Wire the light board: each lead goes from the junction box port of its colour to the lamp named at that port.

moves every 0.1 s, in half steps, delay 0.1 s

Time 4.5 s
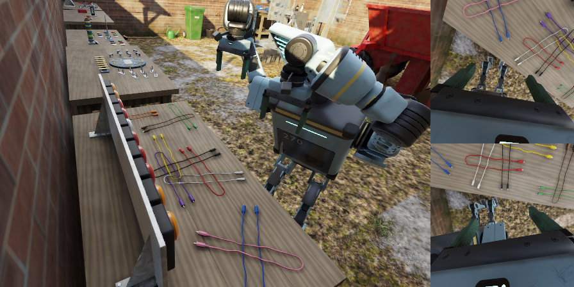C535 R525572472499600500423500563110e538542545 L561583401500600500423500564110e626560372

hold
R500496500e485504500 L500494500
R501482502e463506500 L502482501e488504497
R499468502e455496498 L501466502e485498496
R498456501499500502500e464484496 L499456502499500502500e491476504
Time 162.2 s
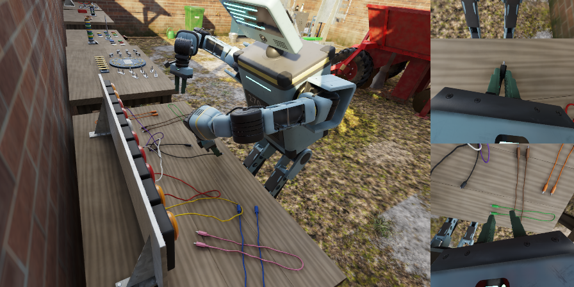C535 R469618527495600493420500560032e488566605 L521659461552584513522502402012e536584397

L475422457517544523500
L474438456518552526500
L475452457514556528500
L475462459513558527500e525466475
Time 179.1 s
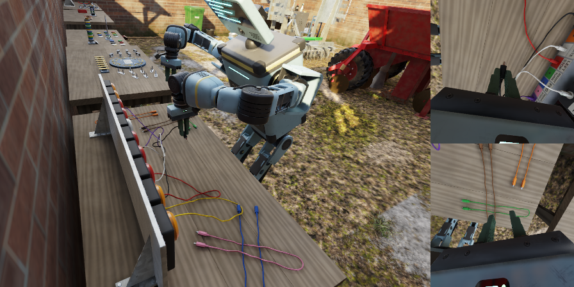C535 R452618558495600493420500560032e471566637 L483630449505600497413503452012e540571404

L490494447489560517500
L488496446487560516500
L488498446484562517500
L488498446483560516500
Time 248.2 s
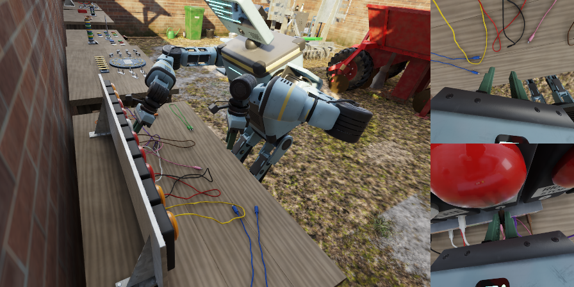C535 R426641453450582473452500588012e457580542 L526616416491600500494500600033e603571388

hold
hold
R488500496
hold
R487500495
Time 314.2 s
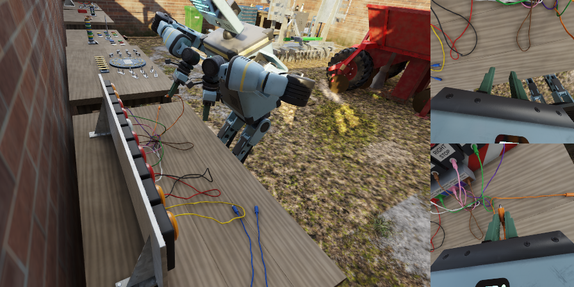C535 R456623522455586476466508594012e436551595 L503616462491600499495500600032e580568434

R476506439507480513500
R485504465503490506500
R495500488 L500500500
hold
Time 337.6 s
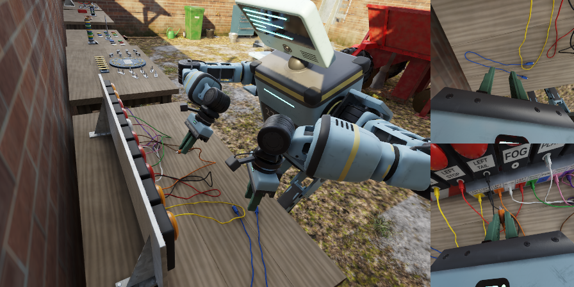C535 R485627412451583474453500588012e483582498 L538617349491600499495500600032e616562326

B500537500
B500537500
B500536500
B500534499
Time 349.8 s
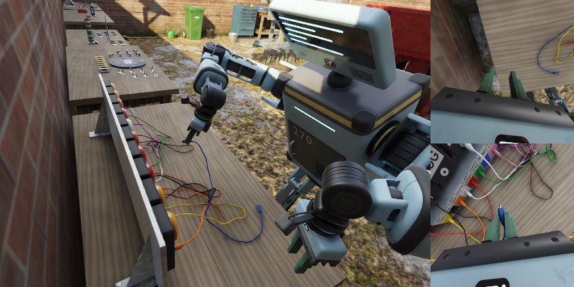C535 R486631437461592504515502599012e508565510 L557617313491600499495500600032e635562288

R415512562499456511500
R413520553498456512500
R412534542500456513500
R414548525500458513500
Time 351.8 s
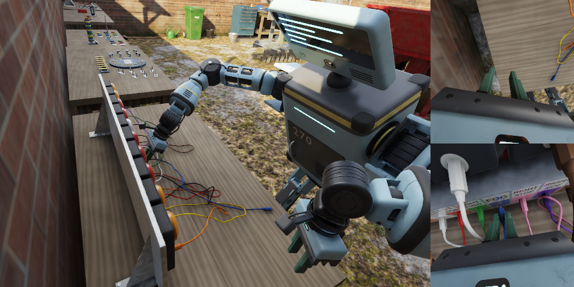C535 R441664442450583474453500588012e507584512 L557617313491600499495500600032e635562288

R487500491
R485500490
R481500488
hold
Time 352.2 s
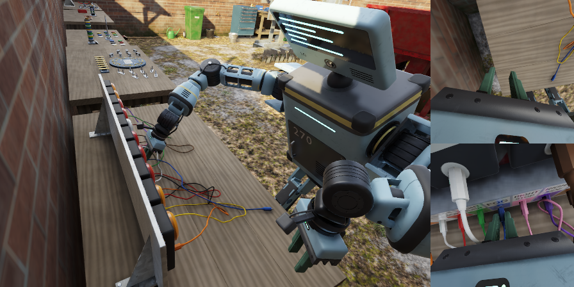C535 R440664441451583474453500588012e507584510 L558616313491600499495500600032e635562288

hold
hold
R481500488
R474500484
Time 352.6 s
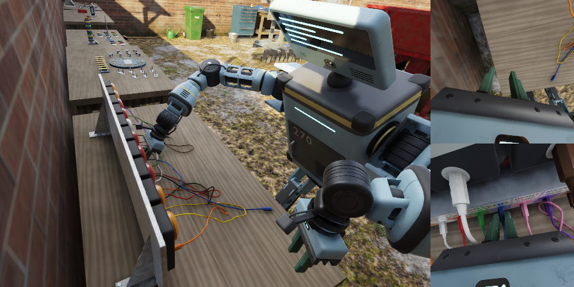C535 R439664441451584474453500588012e506584509 L557616313491600499495500600032e635562288

hold
R478498486
R489498492
R499498497
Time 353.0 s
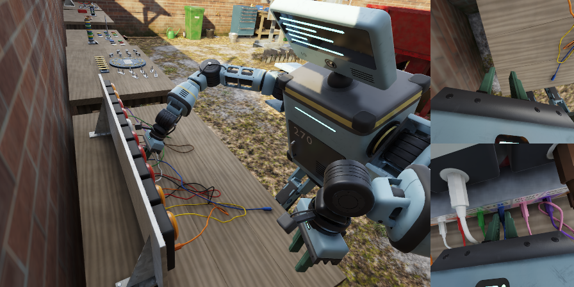C535 R439664441452584475453500588012e506584508 L558616313491600499495500600032e635562288

R501498498
R501498498
hold
hold
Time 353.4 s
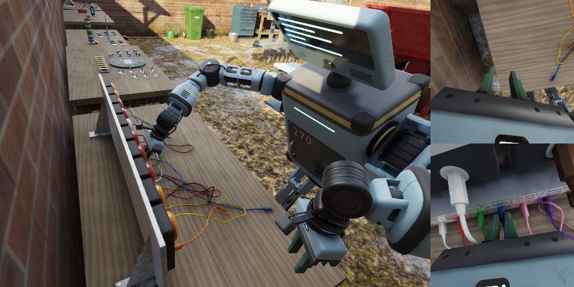C535 R439664441451583474453500588012e506584510 L557616313491600499495500600032e635562288

hold
R501498498500498500520
hold
R501498498499500502500
hold
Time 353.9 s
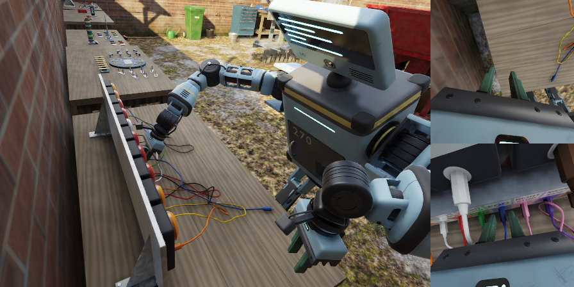C535 R439664440451583474452500588032e506584510 L557616313491600499495500600032e635562288

R511486506
R528460510e512474529
R548436512499504497500
R567422506495512493500
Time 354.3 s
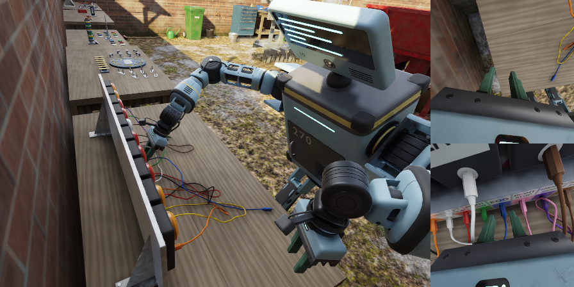C535 R443658442451583474453500588032e508581513 L557616313491600499495500600032e635562288

R578426498489522487500
R582436491485532481500
R583448485484542475500
R579456479482546475500
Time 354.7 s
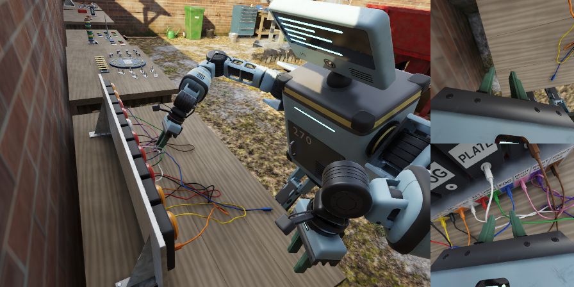C535 R460643441455586475473513595032e512576522 L557617313491600499495500600032e635562288

R577464475482548475500e498478492
R574472476483552473500
R569478476483554473500
R565482476484556474500
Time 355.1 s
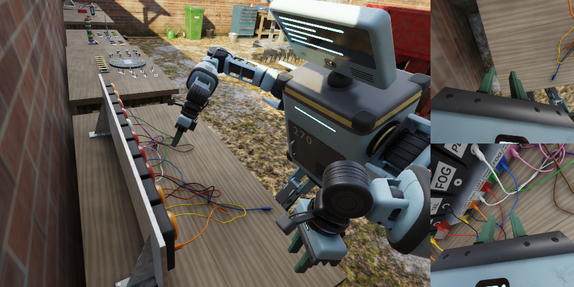C535 R477635435464591479514528595032e512572521 L557617313491600499495500600032e635562288

R564484473486556475500
R564486473486556475500
R562488472488558476500e486486466
R562492472491560475500e486484463
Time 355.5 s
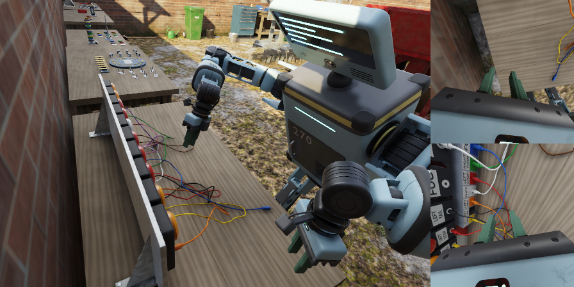C535 R491631430474595482558530576032e510570516 L557617313491600499495500600032e635562288

R562494472493560476500e487486461
R561494471493560476500
R561496471494560477500
R561500471498562478500
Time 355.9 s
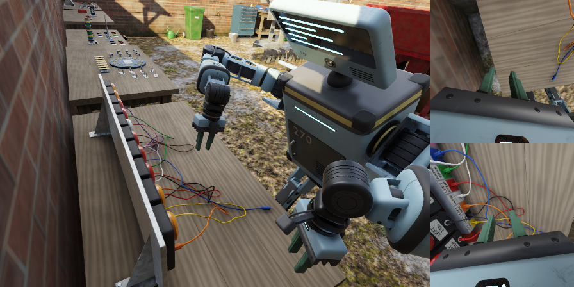C535 R505630423486598486590519540032e507567507 L557617313491600499495500600032e635561288

R562500469498562478500
R561502471500560479500e491488452
R559504470501562480500
R559506470503562481500
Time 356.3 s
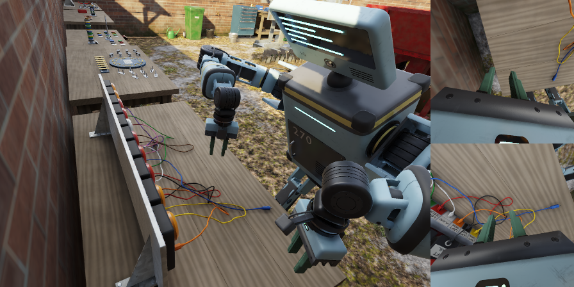C535 R519630416496599490600503494032e504566497 L557617313491600499495500600032e635562288

R560508468505562482500
R560510468507562483500
R560512468508560481500e499498443
R560514468509560482500
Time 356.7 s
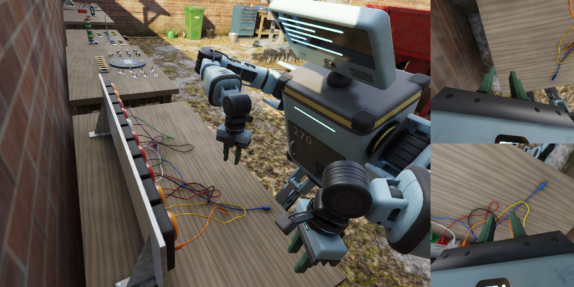C535 R532632409507600494586491449032e503566485 L557617313491600499495500600032e635562288

R562516467511562483500
R562520467513560484500
R563526466514558487500
R566532465515558488500
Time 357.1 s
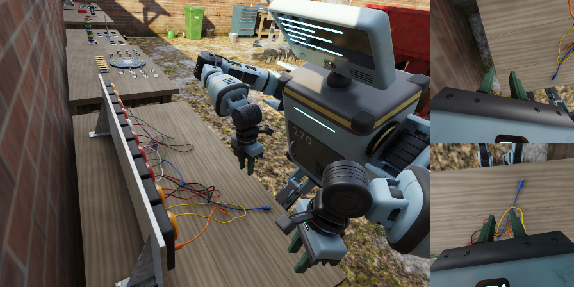C535 R546636402518598498552489416032e503566472 L557616313491600499495500600032e635562288

R568538466515554488500
R568546466515550488500e513522432
R562550469514538491500e516524436
R551550477509524496500e513528450
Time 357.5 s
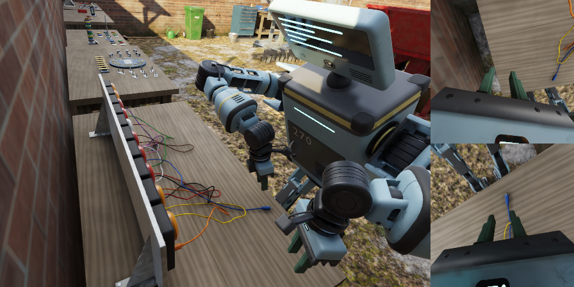C535 R561645394527596502515497401032e505571457 L557617313491600499495500600032e635562288

R533538486504512497500e511522467
R514520496
hold
R500500500
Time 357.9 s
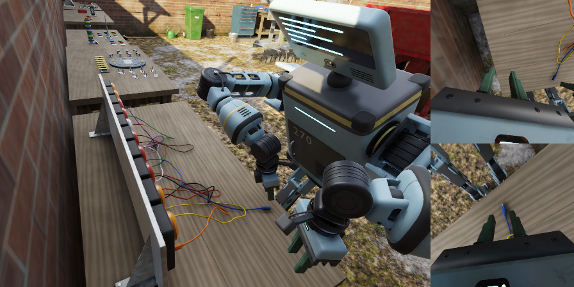C535 R566652391529596503507501400032e508575448 L557617313491600499495500600032e635562288

hold
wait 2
R503522499501498480500
R505546498504496463500
R503560499503496461500
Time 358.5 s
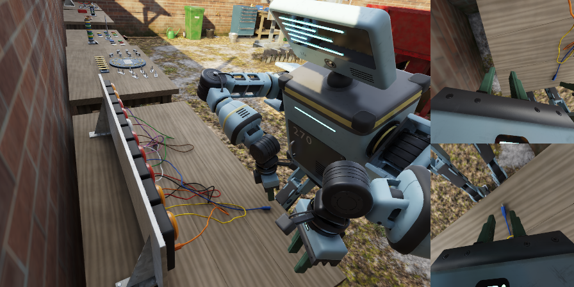C535 R567654391534594503508500400032e507579450 L557616313491600499495500600032e635562288

R503562499502498467500
R503556499501498480500
R501544498
R501528498
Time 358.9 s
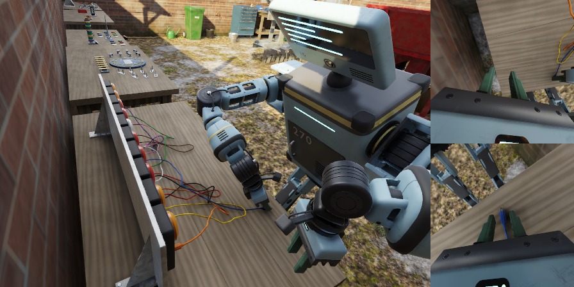C535 R567667391555583506510500401032e507596454 L557617313491600499495500600032e635562288

R500516500
R500508500
hold
hold
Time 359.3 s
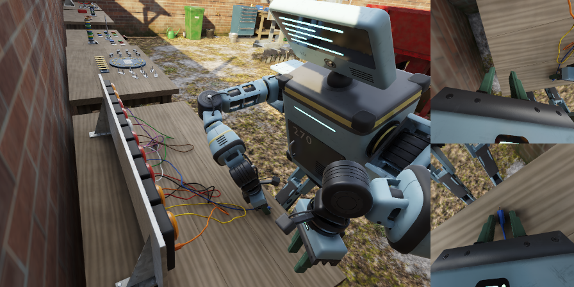C535 R567670391556583505510499401032e507599453 L557616313491600499495500600032e635562288

R500508500502502501469
hold
hold
hold
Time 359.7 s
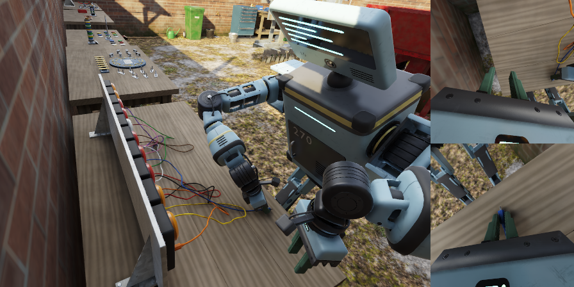C535 R567670390556583504509499400012e507599453 L557617312491600499495500600032e635562288

hold
hold
R495488509502498501500
R487454511
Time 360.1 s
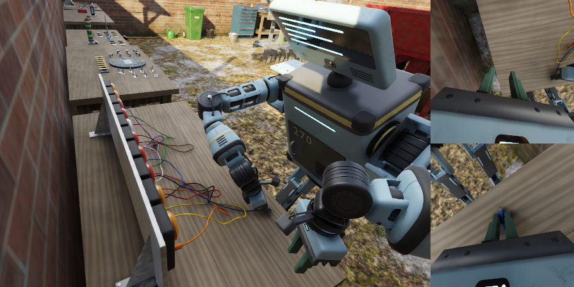C535 R567670390556583505510499400012e507599453 L557617313491600499495500600032e635562288

R475422509496492503500
R462408512486482506500
R452412513477470508500
R446426517473458513500
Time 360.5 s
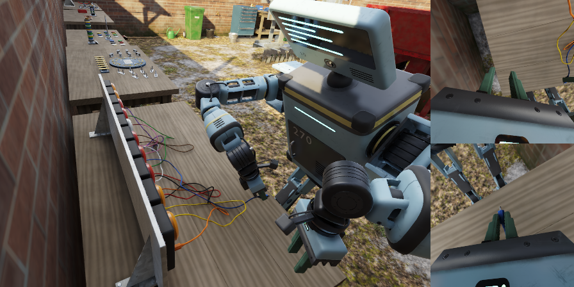C535 R561653393552585504519492402012e504590458 L557616313491600499495500600032e635562288

R445440518472452515500
R446452517469450515500
R447462515470446518500e494468537
R447468515472444519500e497472532
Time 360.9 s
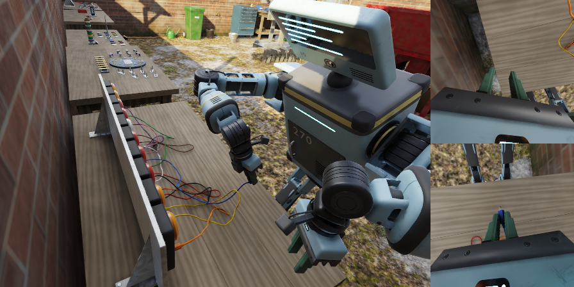C535 R549641397541591500555476420012e502581467 L557617313491600499495500600032e635562288

R447472515475444518500e498480530
R447476515476444519500e497482535
R447480515477442522500
R448482513480440521500
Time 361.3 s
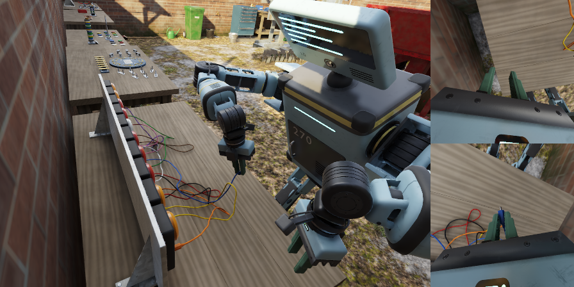C535 R537635400526596496586475457012e502576474 L557616313491600499495500600032e635562288

R449486516482440522500
R450488514483440523500
R447490515488440523500
R447492515490440524500
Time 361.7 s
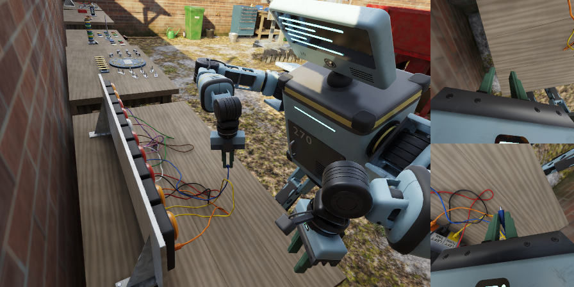C535 R525632404512599492599489503012e501574481 L557617313491600499495500600032e635562288

R448494513491440525500e502490530
R448494513493438526500
R445494514495438527500
R445498514498440526500
